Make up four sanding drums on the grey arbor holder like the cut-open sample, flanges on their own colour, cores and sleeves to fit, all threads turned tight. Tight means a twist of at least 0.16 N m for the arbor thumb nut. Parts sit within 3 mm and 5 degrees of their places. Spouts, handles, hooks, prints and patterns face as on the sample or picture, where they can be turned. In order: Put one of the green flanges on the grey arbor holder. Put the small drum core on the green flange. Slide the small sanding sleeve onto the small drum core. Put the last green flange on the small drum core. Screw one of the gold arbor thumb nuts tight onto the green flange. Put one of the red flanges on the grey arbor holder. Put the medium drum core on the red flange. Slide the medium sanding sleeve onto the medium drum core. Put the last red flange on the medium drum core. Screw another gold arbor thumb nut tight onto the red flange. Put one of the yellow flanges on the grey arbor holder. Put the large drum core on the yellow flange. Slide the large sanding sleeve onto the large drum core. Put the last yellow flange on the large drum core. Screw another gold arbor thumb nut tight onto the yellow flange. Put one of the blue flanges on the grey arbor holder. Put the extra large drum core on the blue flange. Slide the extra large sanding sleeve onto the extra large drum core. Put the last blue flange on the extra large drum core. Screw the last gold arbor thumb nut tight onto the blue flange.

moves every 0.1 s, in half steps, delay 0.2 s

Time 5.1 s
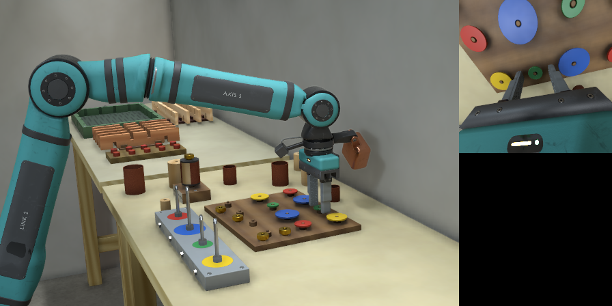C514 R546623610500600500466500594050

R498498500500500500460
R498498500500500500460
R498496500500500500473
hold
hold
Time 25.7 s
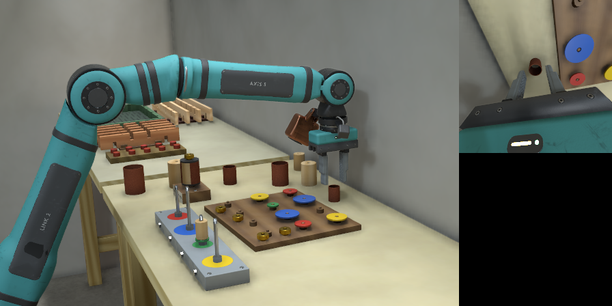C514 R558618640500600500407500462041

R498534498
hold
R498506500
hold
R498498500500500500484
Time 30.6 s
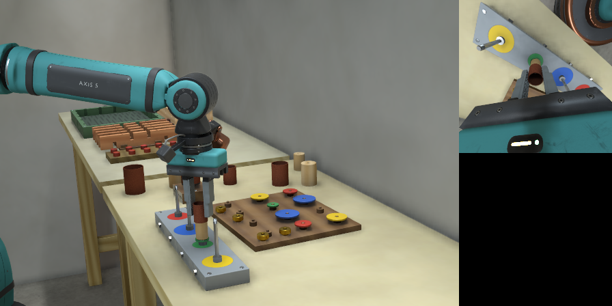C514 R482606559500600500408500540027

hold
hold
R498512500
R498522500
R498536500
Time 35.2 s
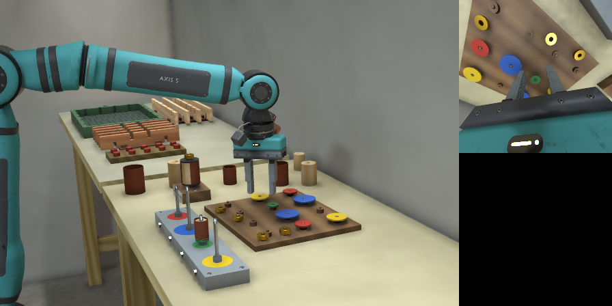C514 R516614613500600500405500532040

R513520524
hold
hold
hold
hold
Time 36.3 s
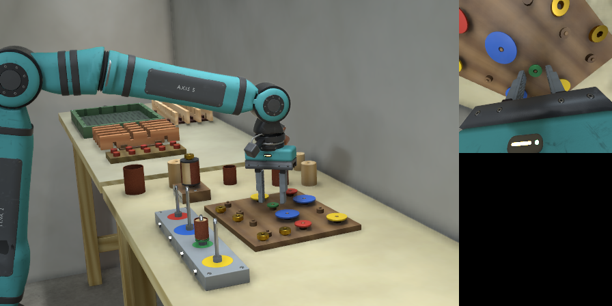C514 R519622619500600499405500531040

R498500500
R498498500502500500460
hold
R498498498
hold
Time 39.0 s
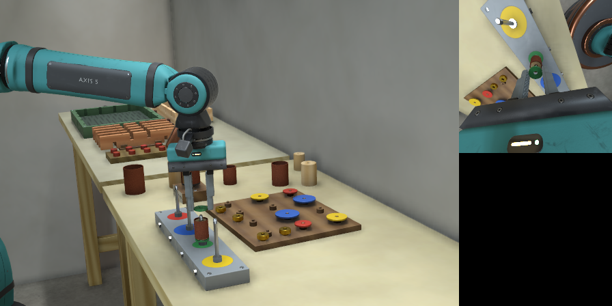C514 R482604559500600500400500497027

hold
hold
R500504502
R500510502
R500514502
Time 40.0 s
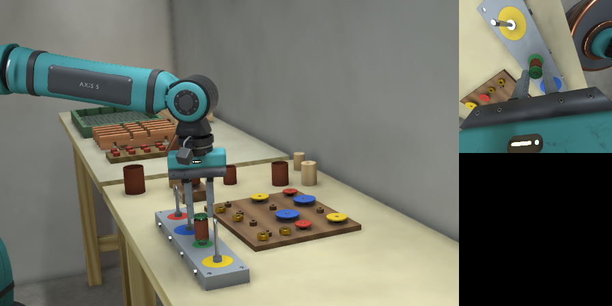C514 R482608559500600500400500496027

hold
hold
R498500500500500500514
hold
hold
hold
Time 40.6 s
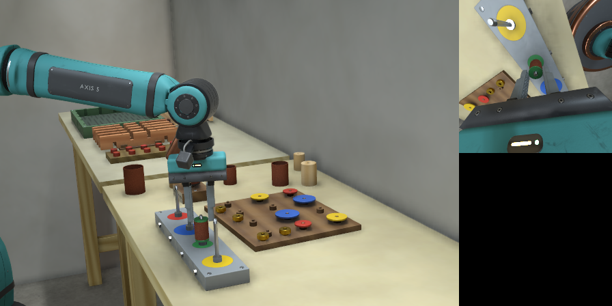C514 R482609559500600500400500496041

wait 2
R498482500500496500500
R498466502500492500496
R503454514500486500500
R511456532500484500500
R524476562500478500500
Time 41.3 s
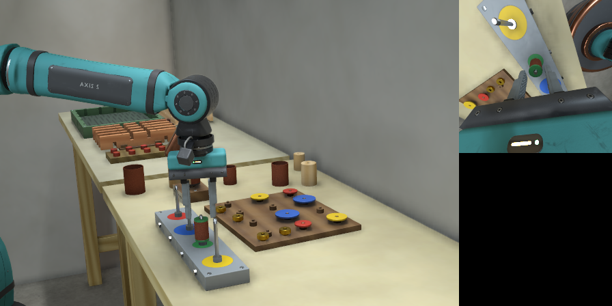C514 R482605560500600500400500492037

R536498590500474500500
R545522611500472500500
R549534620502470500500
R549544624502470500500
R547548623502468500500
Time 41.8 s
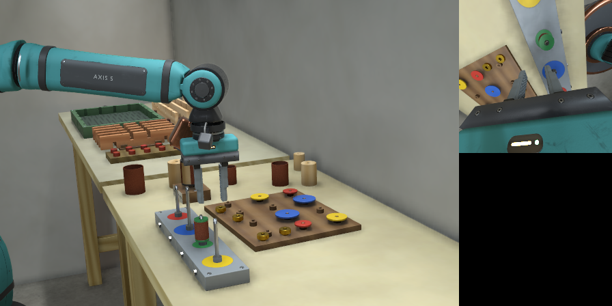C514 R489605577500600499403500475037

R543550612502472500500
R535550595502474500500
R525544568502480500500
R516536544502484500500
R507522521
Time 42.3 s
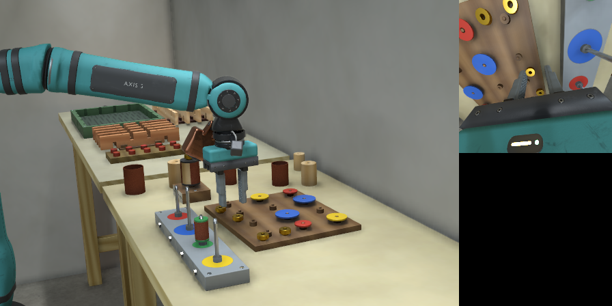C514 R498615599500600500410500456037

hold
hold
hold
R500510500
R500524500
R500532500
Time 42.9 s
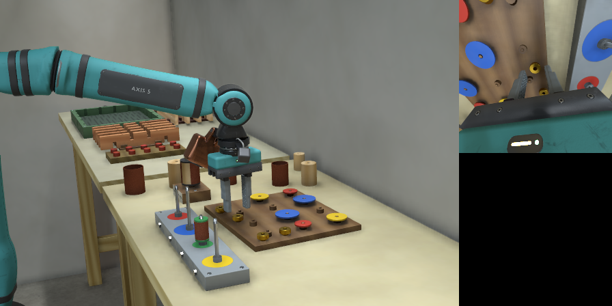C514 R499618601500600500412500453037

R500530500
R498520498
hold
hold
R498498500500500500463
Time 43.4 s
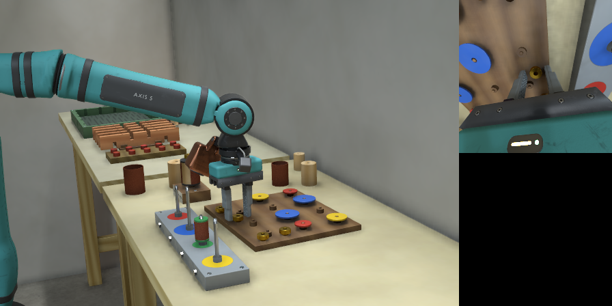C514 R499624601500600500412500453037

hold
hold
hold
hold
hold
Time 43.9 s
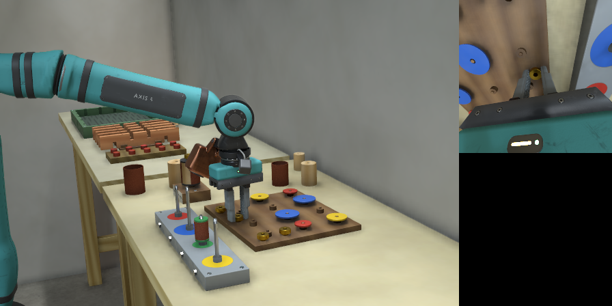C514 R499624601500600500412500453022

R498484500500494498500
R497470495500488498500
R489446478500478500500
R480432455500472500500
R468428429498464500500
R460432408498462500500
R453440396498458500500
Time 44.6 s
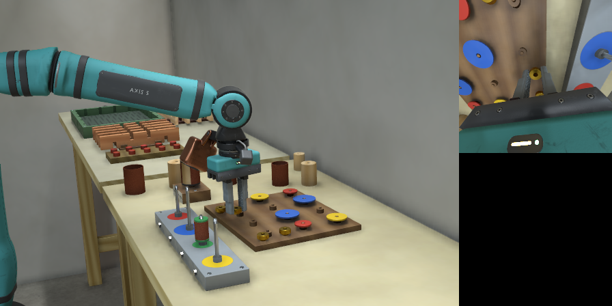C514 R498616597500600501418501442022

R452446390498458500500
R451454386498458500500
R451460386498460500500
R452470394498462500500
R458480409498466500500
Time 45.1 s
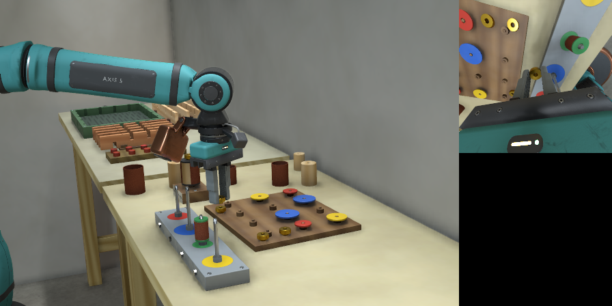C514 R489604576500600501439501421022

R469494433498474500500
R480506455498482500500
R489508476498488500500
hold
R495500497500498500500
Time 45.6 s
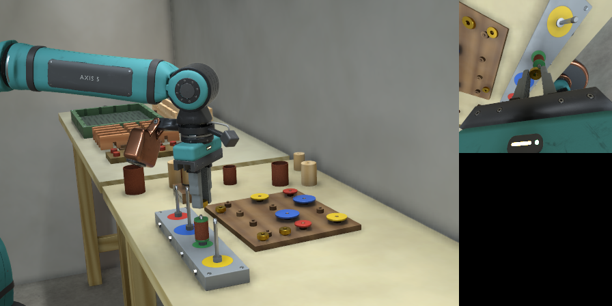C514 R482602560500600500457500410022

hold
R498498500
hold
hold
R500504500
R500510502
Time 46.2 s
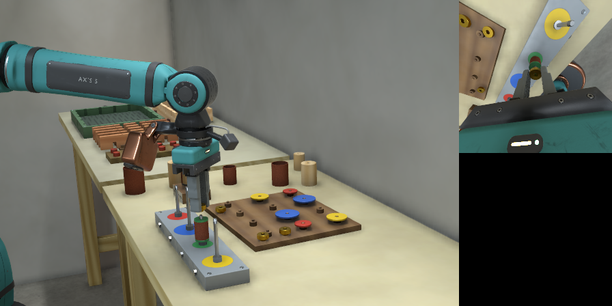C514 R482603559500600500458500409022

R500516502
R500516502
R498510500
hold
hold
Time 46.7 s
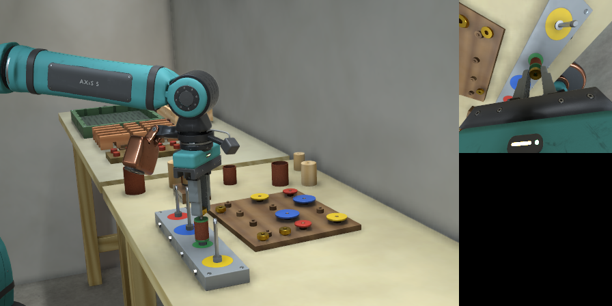C514 R482605559500600500458500409022

R498508500500546500500
R498506500500592500500
R498506500500630500500
R498504500500642500500
R498504500500646500500
R498502500500646500500
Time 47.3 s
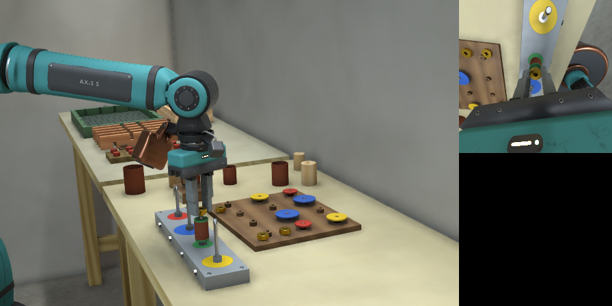C514 R482605559500600500414500449022

R500502500500646500500
R500502502500646500500
R500500502500646500500
R500500502500648498500
R500500502500648498500
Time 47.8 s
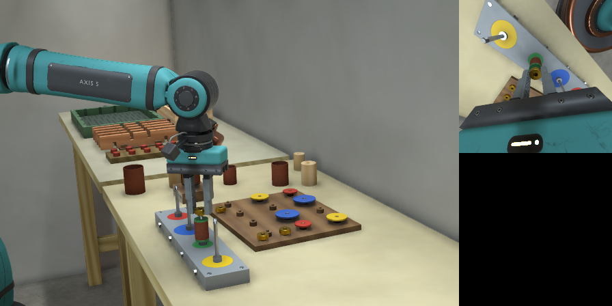C514 R482605559500600500412500548022

R500500500500648498500
R500500500500646498500
R500500500500646498500
R500500500500646498500
R502500500500646498500
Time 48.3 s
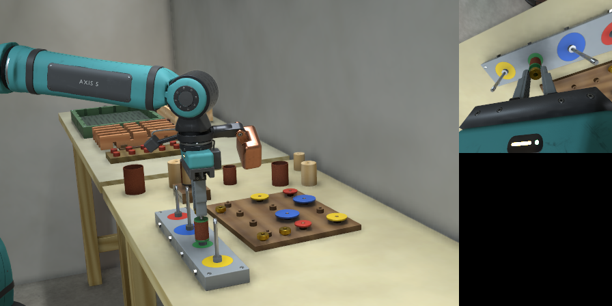C514 R482605559500600500498500600022

R502500500500646500500
R500500500500646500500
R500500500500648498500
R500498500500648498500
R500498498500648500500
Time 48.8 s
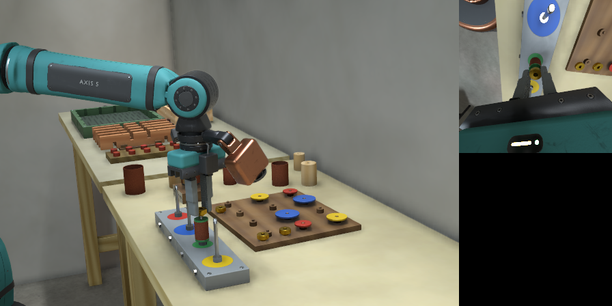C514 R482605560500600500585500552022

R500498498500646500500
R500498498500646500500
R500498498500646500500
R500498498500646500500
R498498498500646500500
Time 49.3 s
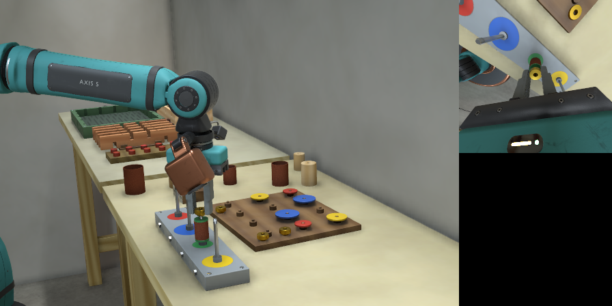C514 R482605560500600500588500452022

R498498498500646500500
R498498498500640500500
R498498500500602500500
hold
hold
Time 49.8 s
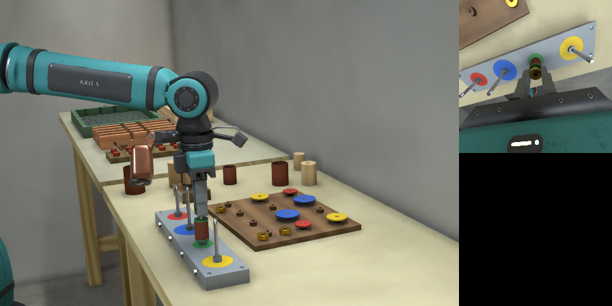C514 R482605559500600500509500400022

hold
hold
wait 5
R497498503500454500510
R497498503500408500508
R496498501500372500500
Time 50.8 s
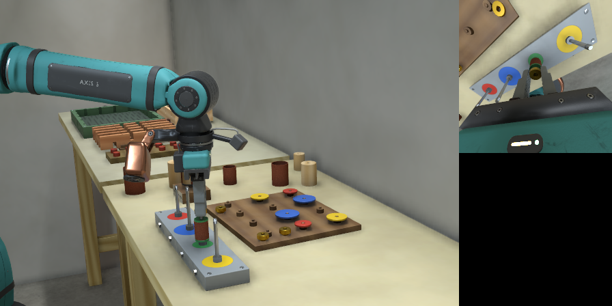C514 R482605559500600500501500400027

R498498500500360500500
R498498500500356500500
R498498500500354498500
R498498500500354498500
R498498500500354498500
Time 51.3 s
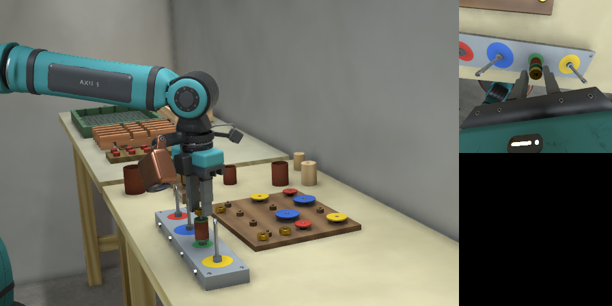C514 R482605560500600500579501439030

R498498500498354498500
R498498500498354498500
R498498500500354500500
R498498500500354500500
R498498500500356500500
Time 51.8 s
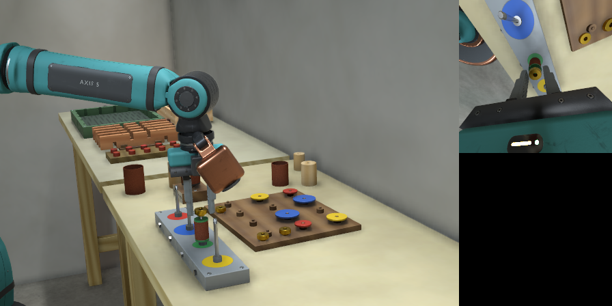C514 R482605560500600500592500539030

R498496500500356500500
R496496501500356500500
R498498500500354500500
R498498500500354500500
R498498500500354500500
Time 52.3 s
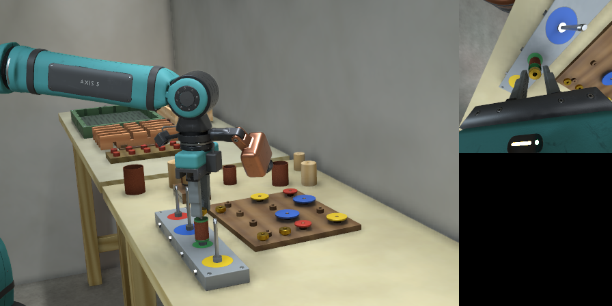C514 R482605560500600499513501599030

R498498500502354500500
R498498500502354500500
R498498500500356500500
R498498500500356500500
R498498500500356500500
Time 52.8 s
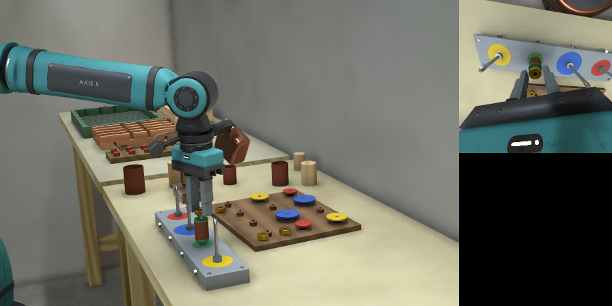C514 R482605560500600500421500561030

R498498500500354502500
R498496500498354500500
R498496500498354500500
R498496500498354500500
R498498500500370500469
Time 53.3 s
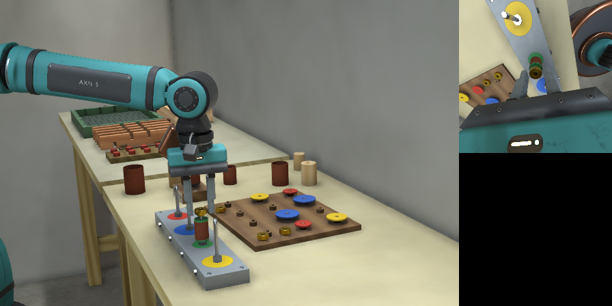C514 R482605560500600500407500462030

R498498500500448502500
R498498500500538500500
R498498500500606500500
R498498500500636500500
R498498500500644500500
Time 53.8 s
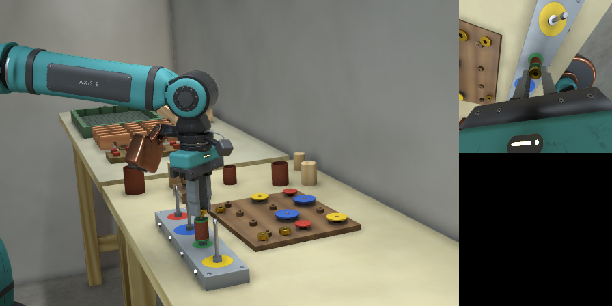C514 R482605560500600500433500426022

R498498502500646500500
R498498502500646500500
R498498502500646500500
R498498502500646500500
R498498500500644500500
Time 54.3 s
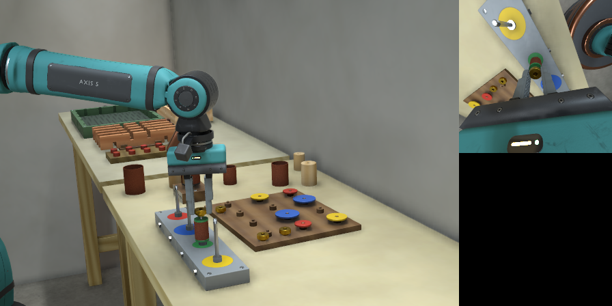C514 R482605560500600500402500520022

R498498500502644500500
R498498500500646500500
R498498502500646500500
R498498502500646498500
R498498502500646498500
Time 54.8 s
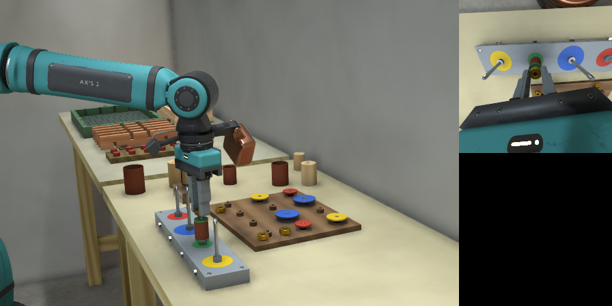C514 R482605559500600500468500595022

R498498502500646498500
R498498502500644498500
R498498502500644498500
R498498502500644498500
R498498502500646498500
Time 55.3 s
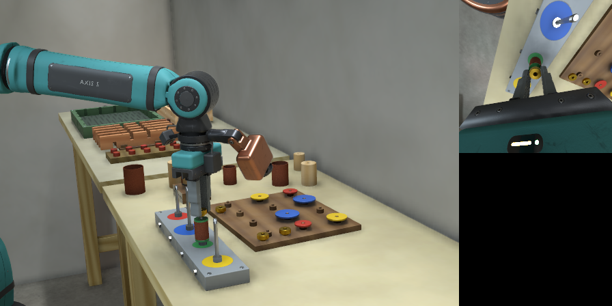C514 R482605559500600500565500576022

R498498502500646498500
R498498502500646498500
R498498502500646498500
R498498502500646498500
R498498502500646498500
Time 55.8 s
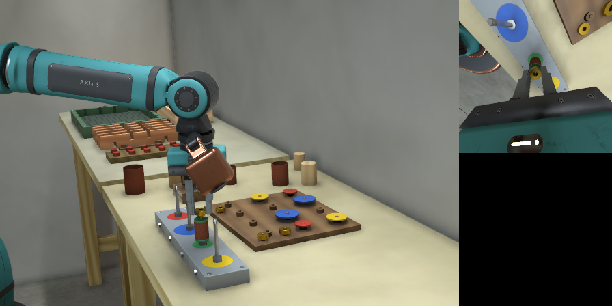C514 R482605559500600500598500481022

R498498502500644498500
R498498502500644500500
R498498502500638500500
R498498502500600500500
hold
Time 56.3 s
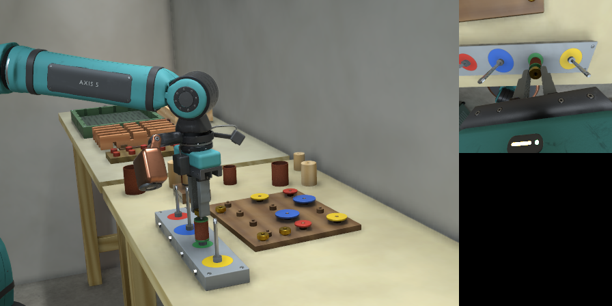C514 R482605559500600500533500406022

hold
hold
hold
hold
R498498502500454500510
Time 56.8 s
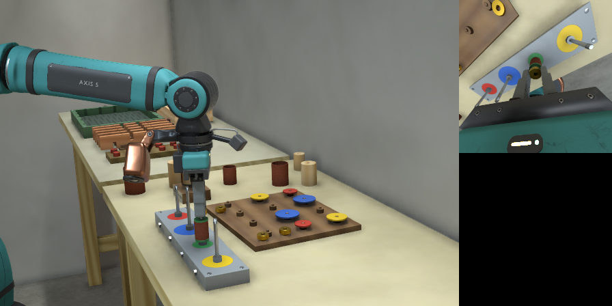C514 R482605559500600500500500400022

R498498502498408500508
R498498500498370500500
R498498500500358500500
R498498500500354500500
R498498500500354498500
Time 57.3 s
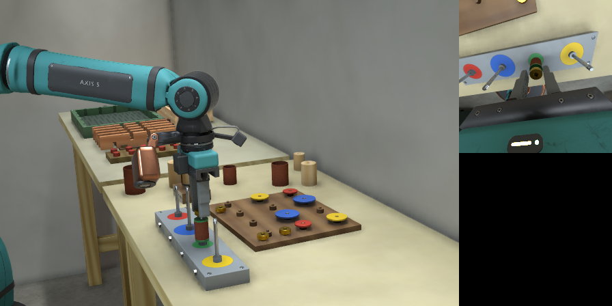C514 R482605560500600500557500418030

R498498500500354498500
R498498500500354498500
R498498500500356500500
R498498500500356500500
R498498500500356500500
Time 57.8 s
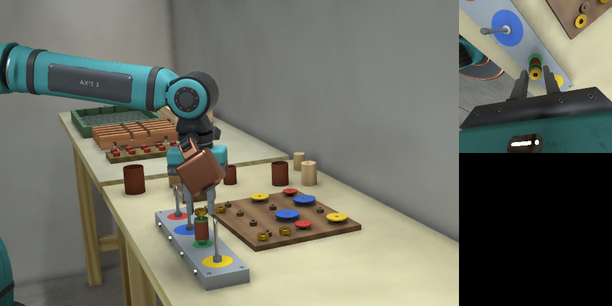C514 R482605560500600500600500508030

R498498500500354498500
R498498500500354498500
R496496501500354500500
R496496501500354500500
R498498500500354500500
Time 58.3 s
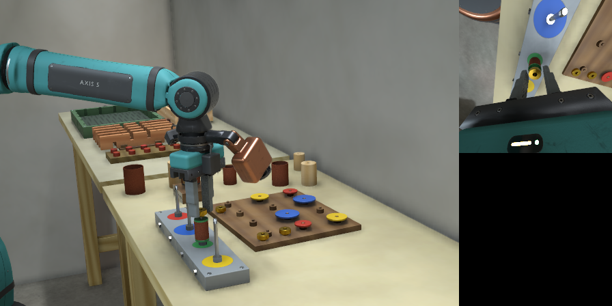C514 R482605560500600500543500590030

R498498500500356500500
R498498500500356500500
R498498500500356500500
R498498500500354500500
R498498500500354500500
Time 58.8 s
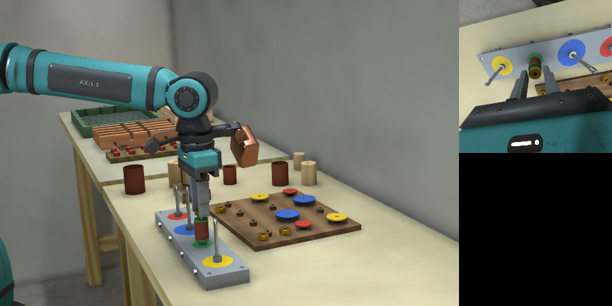C514 R482605560500600499444501583030

R498498500500354502500
R498498500500354502500
R498498500500356502500
R498498500500356500500
R498498500500356500500
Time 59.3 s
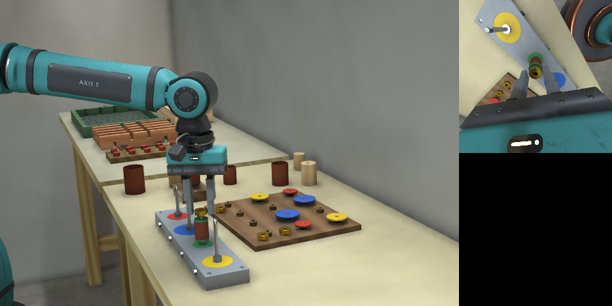C514 R482605560500600500400500492030

R498498500500354500500
R498498500500370500469
R498498500498446500500
R500498500500536500500
R500498500500606500500
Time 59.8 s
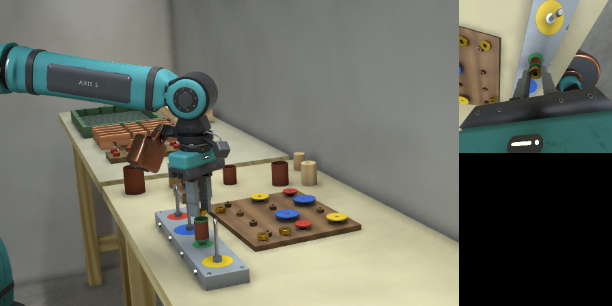C514 R482605560500600500445500416022

R498498500500638500500
R498498500500646500500
R498498500500648500500
R498498500500646500500
R498498500500646500500
